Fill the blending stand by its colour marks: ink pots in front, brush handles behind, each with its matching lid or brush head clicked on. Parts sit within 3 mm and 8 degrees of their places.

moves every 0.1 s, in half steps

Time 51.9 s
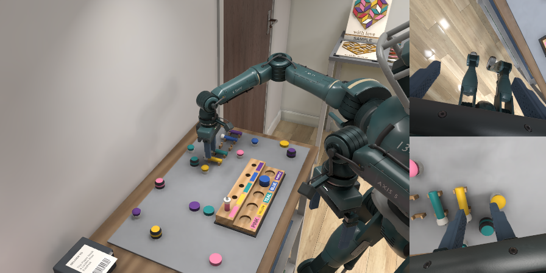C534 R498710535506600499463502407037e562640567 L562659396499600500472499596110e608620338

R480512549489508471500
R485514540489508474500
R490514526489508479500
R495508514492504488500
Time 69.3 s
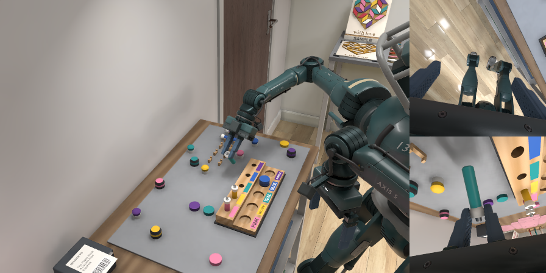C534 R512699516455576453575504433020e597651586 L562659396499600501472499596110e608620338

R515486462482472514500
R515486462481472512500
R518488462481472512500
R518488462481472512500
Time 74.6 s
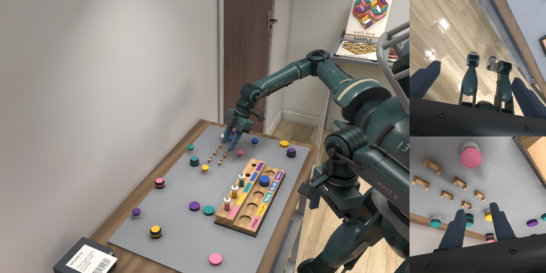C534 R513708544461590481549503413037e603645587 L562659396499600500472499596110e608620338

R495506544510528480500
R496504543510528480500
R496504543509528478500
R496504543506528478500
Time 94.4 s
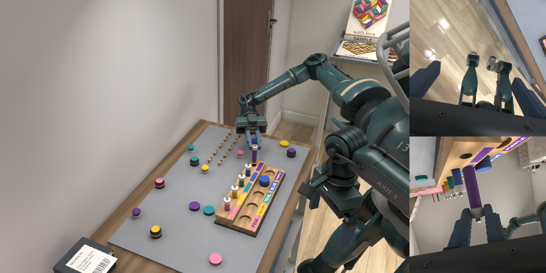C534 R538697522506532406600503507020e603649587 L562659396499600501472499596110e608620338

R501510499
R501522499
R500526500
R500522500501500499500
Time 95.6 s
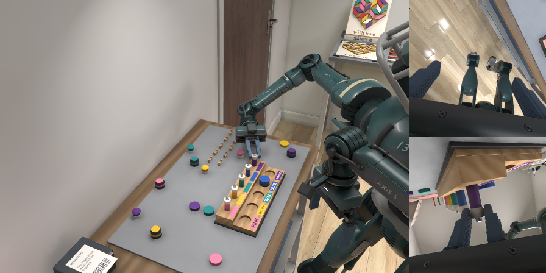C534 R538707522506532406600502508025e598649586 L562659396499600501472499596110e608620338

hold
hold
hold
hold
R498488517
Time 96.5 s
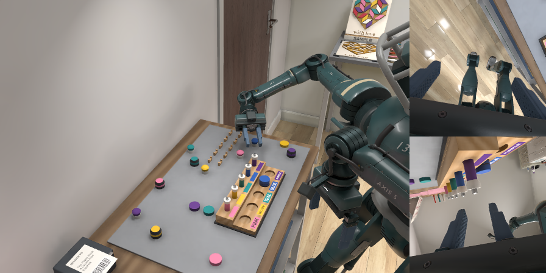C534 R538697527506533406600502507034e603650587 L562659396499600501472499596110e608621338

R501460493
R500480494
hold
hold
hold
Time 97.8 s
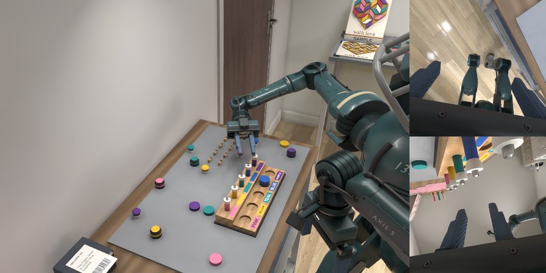C534 R528691504506533406600502507034e596649568 L551659374499600501472499596110e598621319

B526529499
R500500500 B521525499
B516519500
B511512500
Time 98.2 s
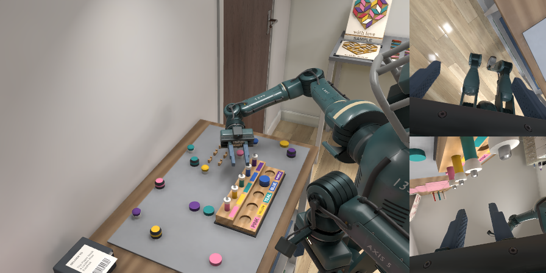C534 R522691492506533406600502507034e590649555 L545659362499600501472499596110e592621305

hold
hold
hold
hold
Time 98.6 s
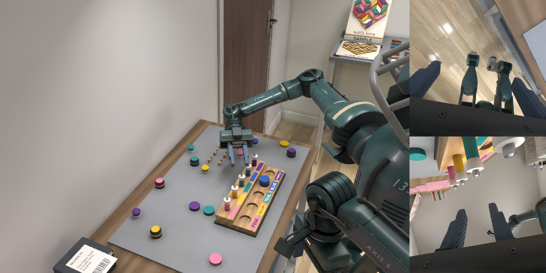C534 R522692492506532406600502507034e590649553 L545658362499600500473499596110e591621304

hold
hold
hold
R490498502510494501515
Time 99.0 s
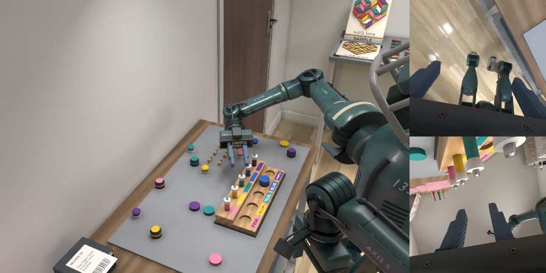C534 R522692492506532406600502507034e590649553 L545659362499600500473499596110e591621304

R478498504520486502500
R464504507527482503500
R455512511529482504500
R448516512529480507500
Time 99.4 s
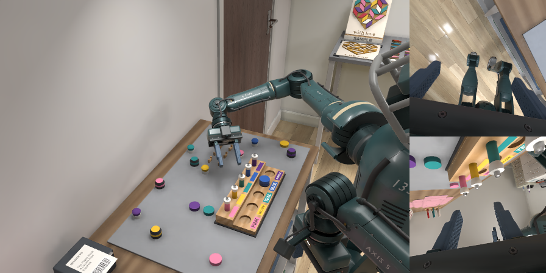C534 R513693494517552416598502521049e579649551 L545659362499600500473499596110e591621304

R445518512529480507500
R444520511529482507500
R445520512529482510500
R444520514527480511500
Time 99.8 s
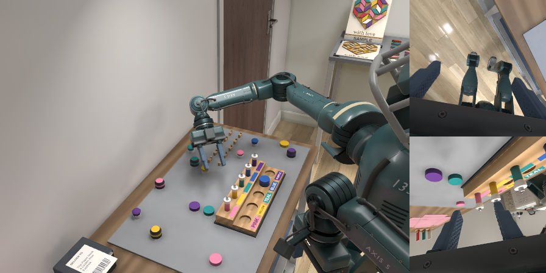C534 R501697497524570433593502536049e563648545 L545659362499600500473499596110e591621304

R443520513527480511500
R443522513527482511500
R444520514528482514500
R443520515526480516500e450488457
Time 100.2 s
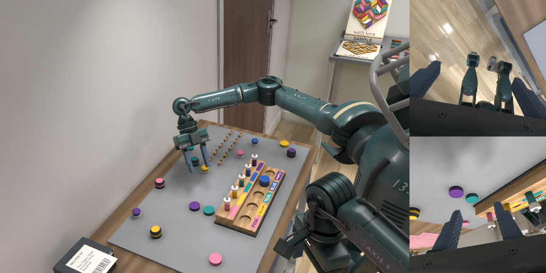C534 R488701500526584452587502550049e550647537 L545659362499600500473499596110e591621304

R441520514526480516500e451488455
R440518513526482516500e453492454
R440518515525482517500e460492455
R440520515524482519500
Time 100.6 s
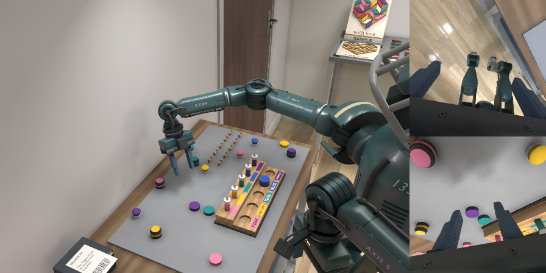C534 R476705503522593471579501561049e539645526 L545659362499600500473499596110e591621304

R438518514524482519500
R440520513524482519500
R440520513522480520500
R441520514521480522500
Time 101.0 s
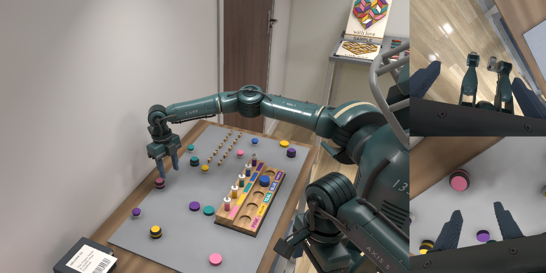C534 R463709506511599490569500572049e531646516 L545659362499600500473499596110e591621304

R445520512521482522500
R457520509519484520500
R468518506515486519500
R483510504508492512500
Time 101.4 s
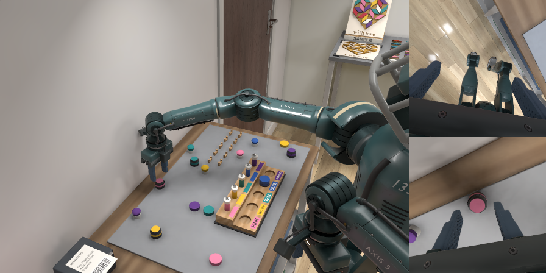C534 R452713508495600505559499581049e529647512 L545659362499600500473499596110e591621304

hold
hold
R500524500
R501546499
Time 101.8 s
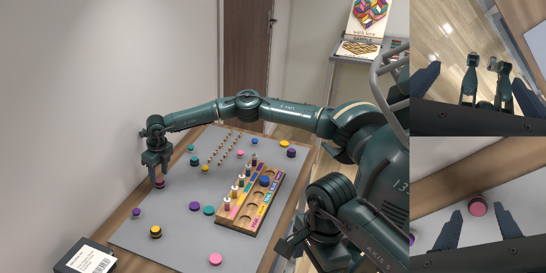C534 R452715508494600505559499581049e529648512 L545659362499600501473499596110e591621304

R501544499
R500528500
R500514500
hold
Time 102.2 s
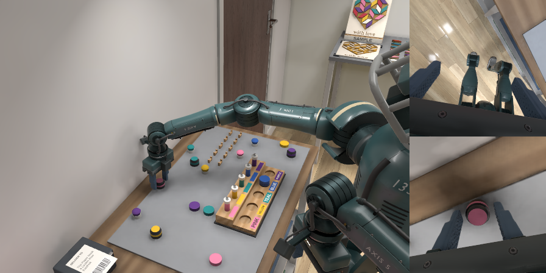C534 R452722508494600505559499581049e529651511 L545659362499600501473499596110e591621304

R500500500
R500500500500500500460
R500500500500500500460
R500500500501500499460
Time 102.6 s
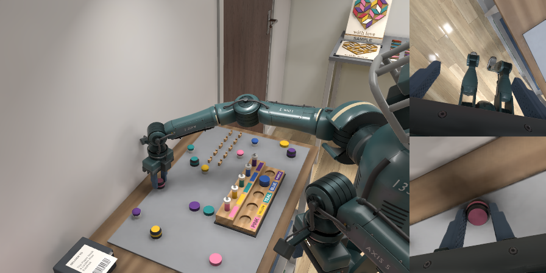C534 R452722508494600505559499581034e529651511 L545659362499600501473499596110e591621304

R500500500501500499464
hold
hold
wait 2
R500474500
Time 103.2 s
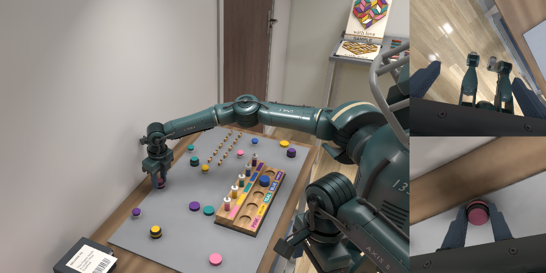C534 R452722508495600506559499581032e529651510 L545659362499600501473499596110e591621304

R503442500
R508418494
R515408489
R526410483
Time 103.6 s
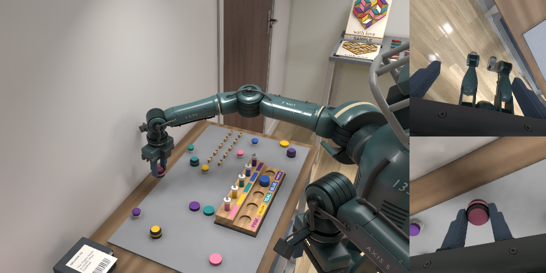C534 R453709507494600506559499581032e531643515 L545659362499600501473499596110e591621304

R540416474
R555430464
R566444457e537470542
R576462453e539478541
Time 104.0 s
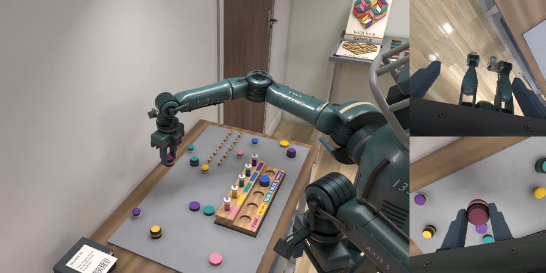C534 R465690499494600506559499581032e539635524 L545659362499600501473499596110e591621304

R580478448e533492535
R582492445499500499500e533496532
R584498444e525502526
R585504445e521506522
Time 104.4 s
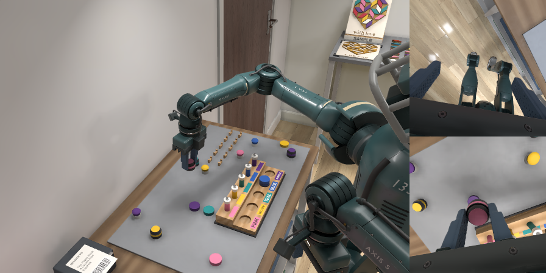C534 R483687487493600506559500581032e546634532 L545659362499600501473499596110e591621304

R585506445e516502515
R584506444e512500511
R584506444e507500507
R582512445e501500501
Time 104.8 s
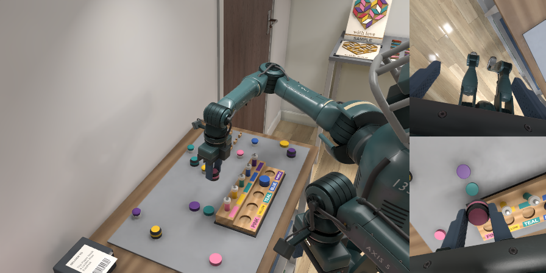C534 R499687477493600505559500581032e549634534 L545658362499600501473499596110e591620304

R581520447e496500496
R576536450e490500491
R567554456
R551574465
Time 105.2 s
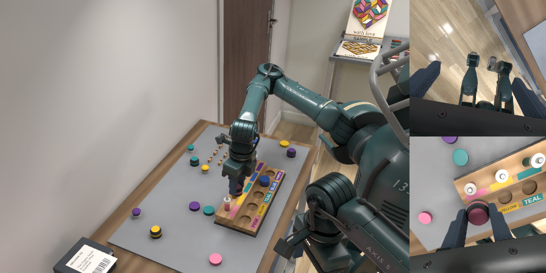C534 R516694465492600505559500581032e547635533 L545659362499600501473499596110e591621304

R536584476
R521578486
R510564495
R504536498
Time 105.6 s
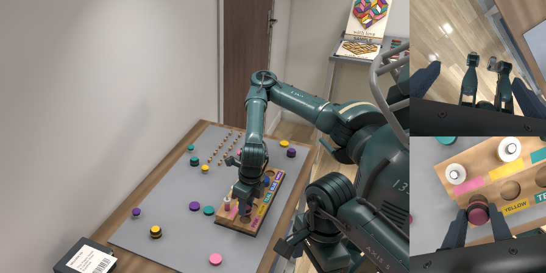C534 R523712461493600505559500581032e543640530 L545659362499600501473499596110e591621304

hold
R500500500
hold
R500502500
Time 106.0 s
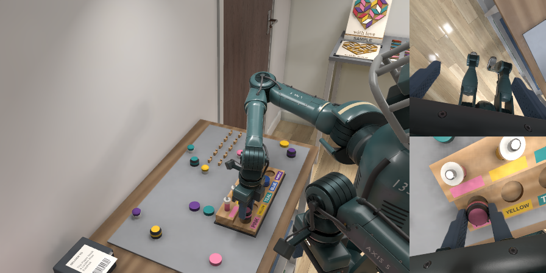C534 R523714461493600505559500581032e543641530 L545659362499600500473499596110e591621304

R499510499
R499520499
R500522500
R500520503
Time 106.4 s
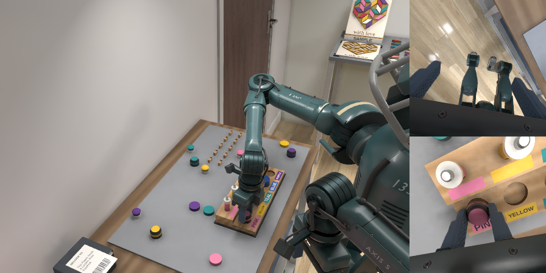C534 R523718461493600505558500581032e542642529 L545659362499600501473499596110e591621304

R500514500e495498493
R500508500500500500515
R500504500
hold
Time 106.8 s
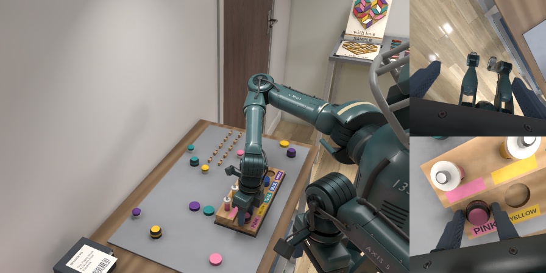C534 R523720461493600505558500581047e541642529 L545659362499600501473499596110e591621304

hold
hold
hold
R501472499
R500444497
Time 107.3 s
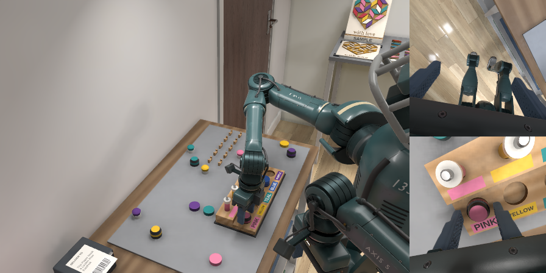C534 R523717460493600505558500581047e542641529 L545659362499600501473499596110e591621304

R488424495
R471418493500500497500
R447434490
R424458488499500499500e482478475
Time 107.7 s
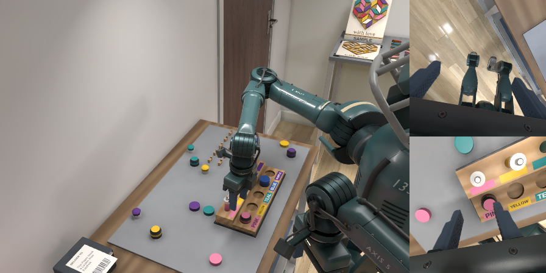C534 R515700458494600504559500581047e542636528 L545659362499600500473499596110e591621304

R410482486499500499500e473486464
R403502487499500499500e470496462
R405514489499500499500e467504456
R405516489499500499500e467506453
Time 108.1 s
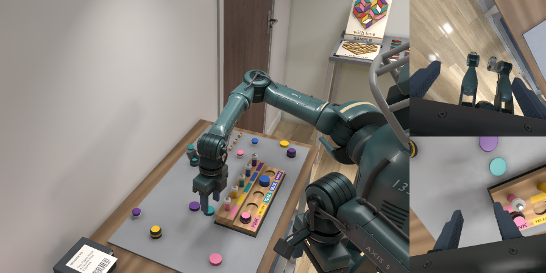C534 R494700456497600503559499581047e535634520 L545659362499600500473499596110e591621304

R405518489e467510451
R405518489499500499500e468512446
R405520489
R405522489
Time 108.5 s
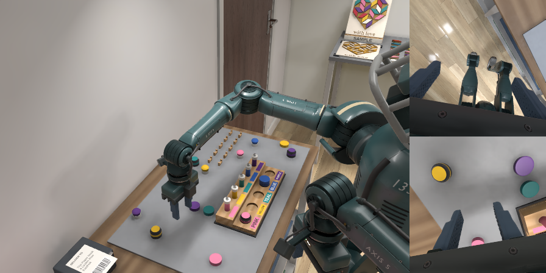C534 R473704453498600502559499581047e528637507 L545659362499600500473499596110e591621304

R405526489499500501500
R410530489499500499500
R432540492
R456542495
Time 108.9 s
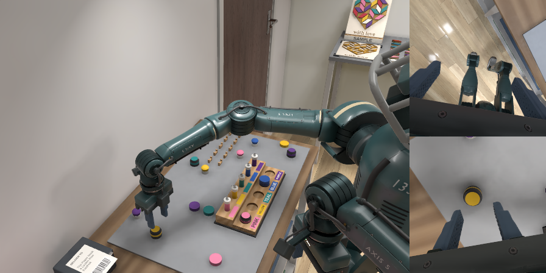C534 R458710451500600501559499581047e522644489 L545659362499600500473499596110e591621304

R477528498499500501500
hold
hold
hold
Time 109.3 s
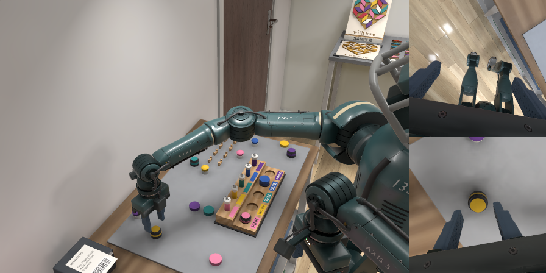C534 R455713451500600501558499581047e521647485 L545659362499600500473499596110e591621304

R499526501
R499548501
R500544500
R501528499
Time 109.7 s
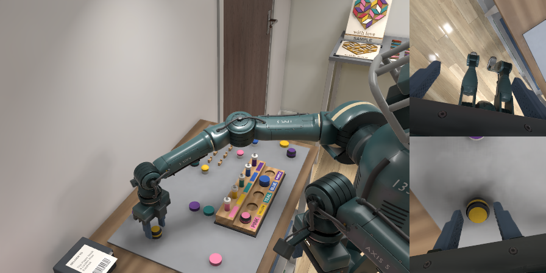C534 R455721451500600501559499581047e521651484 L545659362499600501473499596110e591621304

hold
R500504500
R499500501500500500460
R500500500500500500460
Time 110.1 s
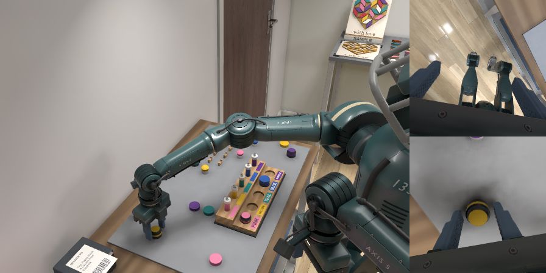C534 R455723451500600501558499581047e521652484 L545659362499600501473499596110e591621304

R500500500500500500460
R500500500
hold
R500500500500500500460
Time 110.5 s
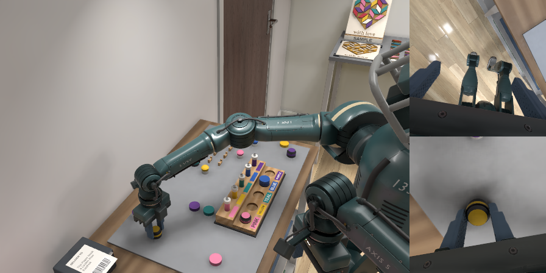C534 R455723451500600501558499581034e521652484 L545659362499600501473499596110e591621304

R500500500500500500465
hold
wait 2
R504474501
R513446504
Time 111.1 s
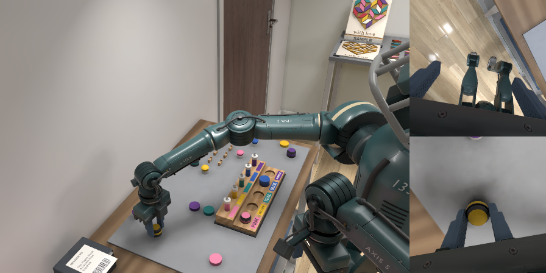C534 R455719451500600501558499581033e521651485 L545659362499600501473499596110e591621304

R536434511
R562436521
R579448526e530452592
R589462527
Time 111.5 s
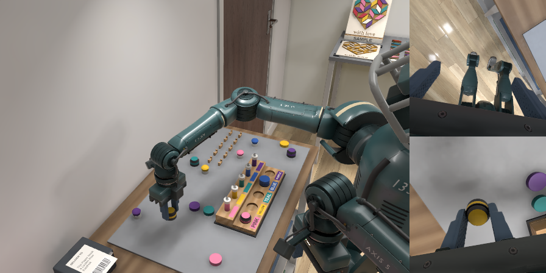C534 R469706456498600501558500581033e525640502 L545659362499600501473499596110e591621304

R593470528
R593472528
R595474530
R595476530
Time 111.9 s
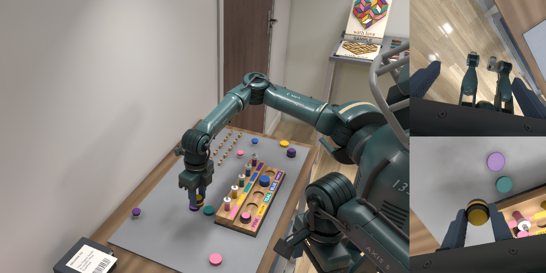C534 R490700462498600501559500581033e535636520 L545659362499600501473499596110e591621304

R593476528
R593476528e549494553
R595478530
R595484530
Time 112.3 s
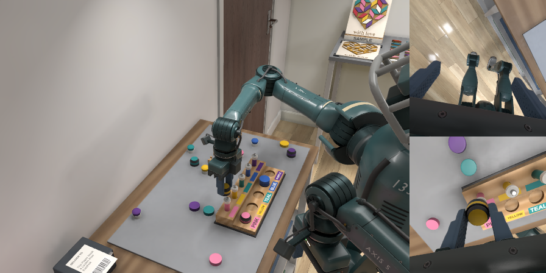C534 R510695469498600500559501581033e546636533 L545659362499600501473499596110e591621304

R593502528
R589524527
R572554522
R550574516
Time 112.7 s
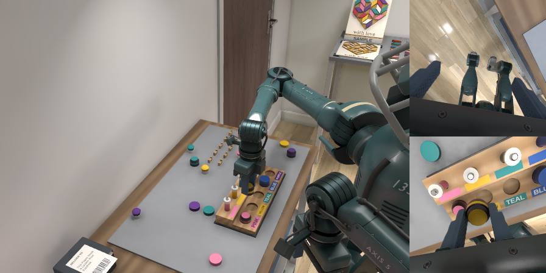C534 R528703474499600501559500581033e558642542 L545659362499600501473499596110e591621304

R527576509
R511564502
R504538501
hold
